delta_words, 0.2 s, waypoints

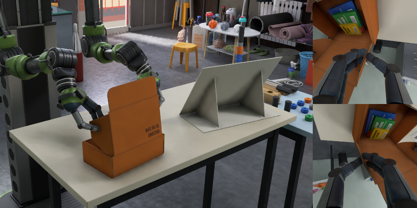R -169 576 1203, 63 78 -3, 36 -26 90, 0, tips 0 -11 143, 12 2 144, -12 9 146. L 3 595 1395, 14 68 -72, 90 23 38, 0, tips 0 10 144, 12 -4 144, -12 -7 146. Base. Camera 1555, 1 38 92, 100 -3 0

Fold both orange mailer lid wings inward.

R right 13 down 1 away 18 tipaway 3 cw 16 tipright 7t500510496i500495497m500491496 L left 18 up 1 near 15 tipnear 7 ccw 18 tipleft 4t500488494i500507497m500511495 B500500500
